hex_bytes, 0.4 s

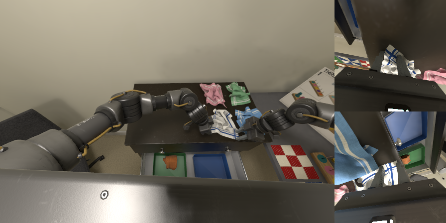R 383 649 269, -34 94 7, -21 0 -98, 33. L 229 647 304, 50 87 2, -3 0 100, 35. Base. Camera 1053, 0 84 54, 100 0 0

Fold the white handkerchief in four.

80B807822800800800B3080A807827800800800AFF800800800
